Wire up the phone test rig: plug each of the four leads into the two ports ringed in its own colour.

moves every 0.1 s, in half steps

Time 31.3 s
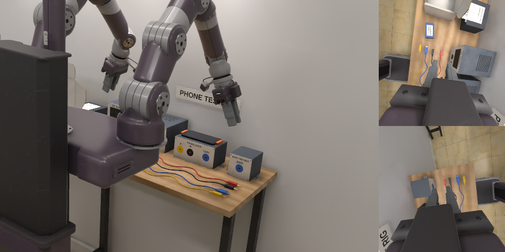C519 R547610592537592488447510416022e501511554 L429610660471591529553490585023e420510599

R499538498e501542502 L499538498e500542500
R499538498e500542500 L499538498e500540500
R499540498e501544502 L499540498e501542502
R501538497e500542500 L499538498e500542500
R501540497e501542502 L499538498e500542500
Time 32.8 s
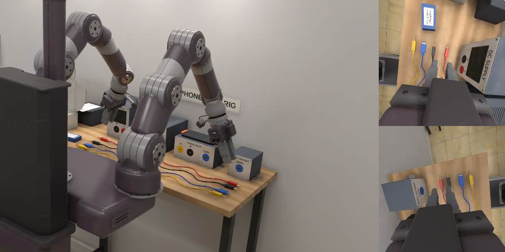C519 R547643592537592488447510416022e501544554 L429643661471591529552490585023e419543599

R499528498e498536497 L501530497e499536498
R499520498e497530495 L499522498e498530497
R499512498e499518498 L498512497e499518498
hold
hold
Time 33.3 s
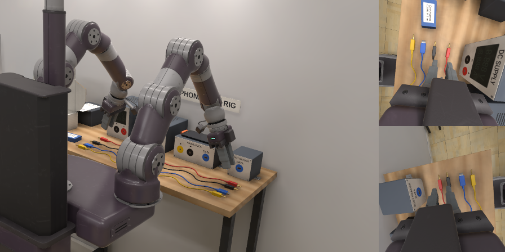C519 R547647592537592488447510416022e500550553 L429647660471591529553490584023e419549598

hold
hold
hold
R504514499 L494514513
R509530503500500500497 L490532528
R513544506 L486544541
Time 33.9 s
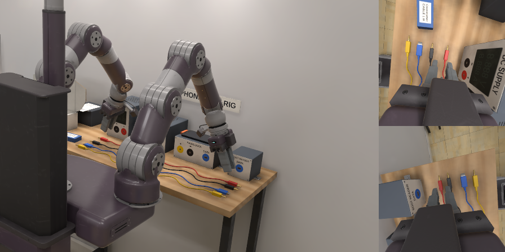C519 R549652593537592487447510416019e502552555 L428652665471592528552490585023e420552602

R513548506 L486550543502502499500
R513542501501500497500 L486548533
R508534497 L489542519
R506528494 L491534511
R504524495 L493530504
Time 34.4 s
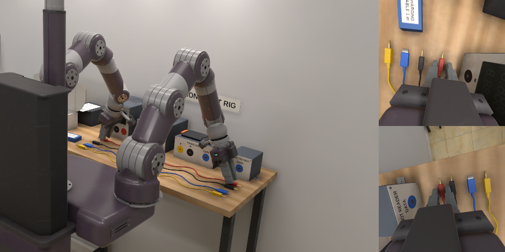C519 R552662593538592487447511416019e506558560 L425664672472592529553490584023e421560611

R502514496 L496516501
L497504499
hold
R500500500500500500481 L497502499500500500477
hold
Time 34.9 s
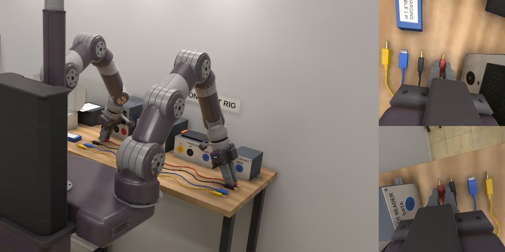C519 R552663593538592487447511416018e507559561 L425665672472592529553490584015e421561612

hold
L500500500
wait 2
R496476501500496500500 L499482498500504500500
R488454508500492500500 L495462496500508500500
R472438516500486500500 L493448493500516500500
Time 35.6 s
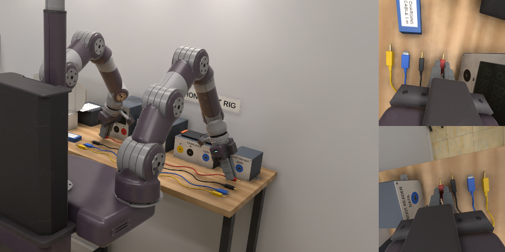C519 R550657595539592489451511414011e505557559 L424661672474592530557489582011e420559610

R456438524498476501500 L494448492498524501500
R443458533498468501500 L496460493499528503500
R437482539497466499500 L496474498499530503500
R437494542496464501500 L497484499499532503500
R436498541497464502500 L499488498498530501500
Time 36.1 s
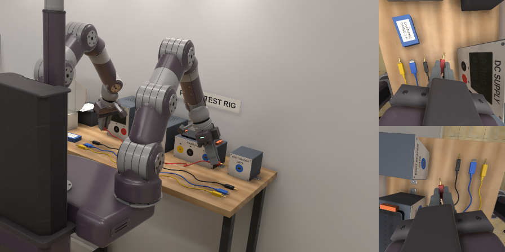C519 R534650605541591499479508403011e495551557 L423653671481591536577491563011e415552604

R435500539498464501500 L498492497498530501500
R435500539498462501500 L497496495499532503500
R435498539498462501500 L498498497499532503500
R435498539500464500500 L499498498499532503500
R435500539500464500500 L500498500499530503500
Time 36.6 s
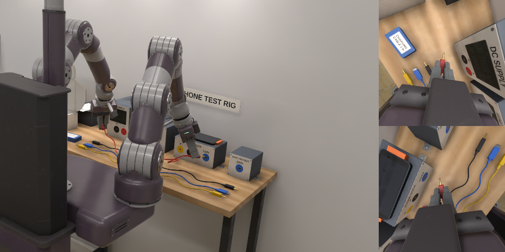C519 R517650616540591511514506401011e486551559 L423652671491592539593494537011e412550602

R436500541498464501500 L500496500501530502500
R436498541498464501500 L500498500501532502500
R435498539499464498500 L502498499501532502500
R435498539499462498500 L502498499499532503500
R435498539500462500500 L500498500499530503500
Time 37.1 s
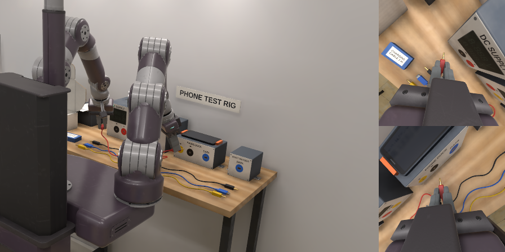C519 R499650628535591522547503412011e479553562 L423652671501591540600495509011e410548602

R435498539500464500500 L502498499501532502500
R435498539499464498500 L502496499501532502500
R435498539499464498500 L502498499502532503500
R435498539500464500500 L503498501502532503500
R440498536500466500500 L503498501501532502500
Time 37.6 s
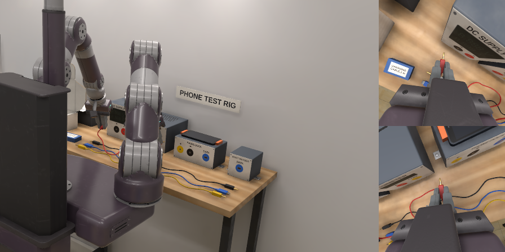C519 R483649638528591530571501430011e472556566 L423652672510591540598497482011e407547603

R445500529500468500500 L504498499501534502500
R458498523500476500500 L503496501501534502500
R469498518500482500500 L503496501501532502500
R479498512500488500500 L503496498501530502500
R484498508502490499500 L503498498502526503500
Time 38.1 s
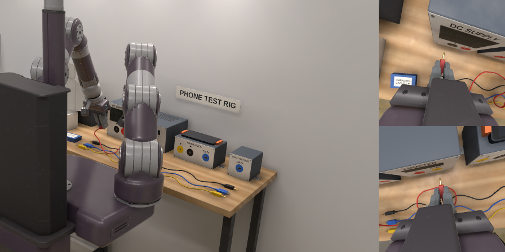C519 R471650645522591535585500447011e468559568 L424652672521591536588499452011e404548604

hold
L501496497500504500500
R501498497 L501496497
hold
L503500498
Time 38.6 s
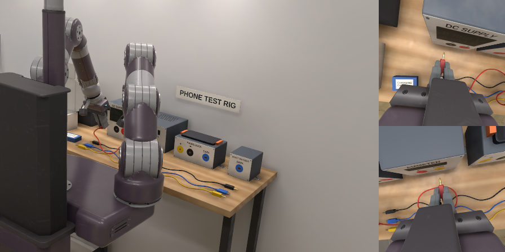C519 R470650645522591536586500448011e468559568 L424652672522591535586499449011e404549604

L521502488500502500500
L543504478
L559510473500502500500
L564518477498502501500
L549522494498502501500
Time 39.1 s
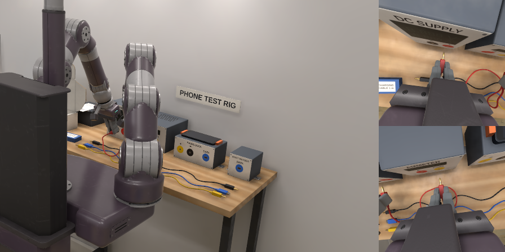C519 R471650645522591536585500448011e468559568 L437656668521592534585500447011e410549604

L529518514
L517508522
L514500522
L513498520
L518498527
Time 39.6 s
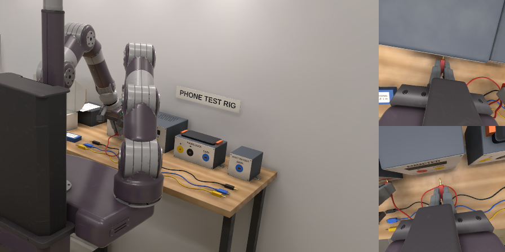C519 R470649645522591536586500448011e468559568 L441658673522592533585499447011e413553609

L516498523
L516498523
L517498525
hold
hold
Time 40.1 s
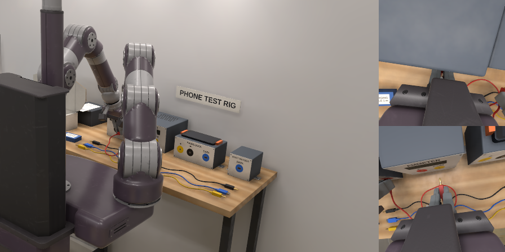C519 R470649645522591536586500448011e468559569 L442658674520593531585499447011e414555611

L504498507
L498498497
L497498495
hold
hold
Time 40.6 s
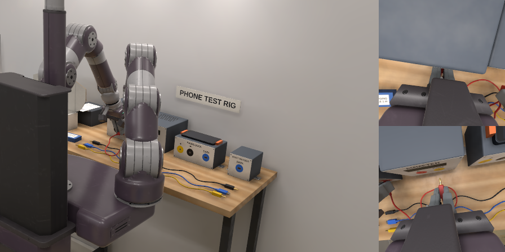C519 R471650645522591536585500448011e468559569 L442658674521592533585499447011e414554610

L499498496500500500512
hold
hold
hold
L501494497
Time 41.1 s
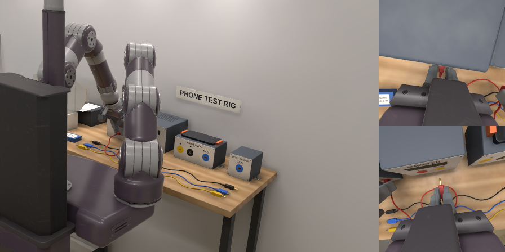C519 R470650645522591536586500448011e468559568 L441658674521592533585499447023e414554609

L497478492
L496458486503504501500
L502440477502514503500
L511434473501522504497
L519444478502528506500
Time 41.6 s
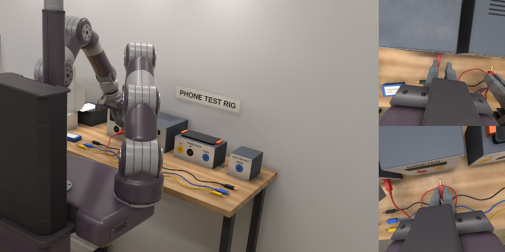C519 R470650645522591536585500448011e468559568 L442646670523592532580501440021e411547602

L524456482502534506500
L526462485503536505500
L526466485503534505500
L528468488503534505500
L531470492503534505496
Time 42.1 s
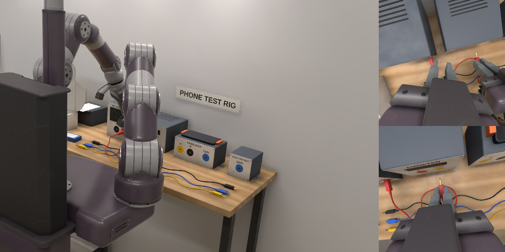C519 R470650645522591536585500448011e468559568 L449636667528592526554508416019e411544597

L534474497505534504500
L538476503505534504500
L543482514505534504500
L549490527507534503500
L557496542507534503500
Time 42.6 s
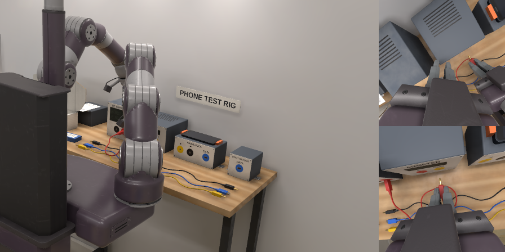C519 R470650645522591536585500448011e468559568 L461631671532593521524514404016e415547601

L562502553507534503500
L563504554507532503500
L558506550507530500500
L543516536507522500500
L527526523504512499500
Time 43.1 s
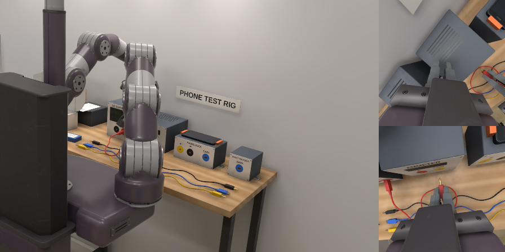C519 R471650645522591536586500448011e468559568 L475635684534592516498518402016e424560614

L512528511
L504524502502502499500
L501514497
hold
hold
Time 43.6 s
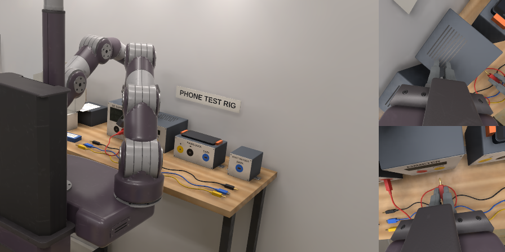C519 R470650645522591536585500448011e468559568 L476638685535592517496519402015e426563617

R483502511498500501500
R466504525497502502500
R457512536
R460520541498500501500
R483522536
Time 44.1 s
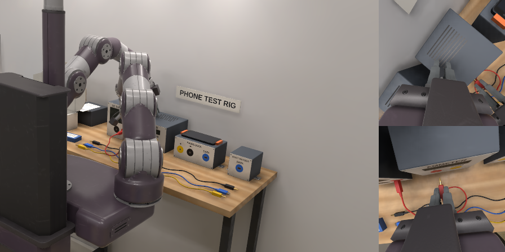C519 R462653654521592533585499447011e464567575 L476638685535592517496519402016e426563617

R504518528501500502500
R516510523
R516502521
R513498520
R513498520
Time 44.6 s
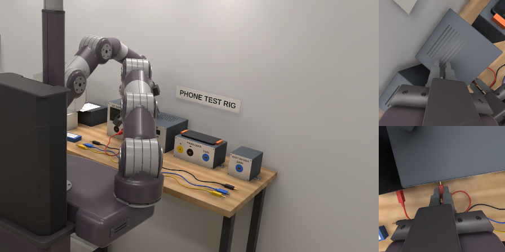C519 R465655660521592532585500447011e465573579 L476638685536592517496520402015e426563617

R516498523
R517498522
R516498521
hold
hold
R504498502504500499500
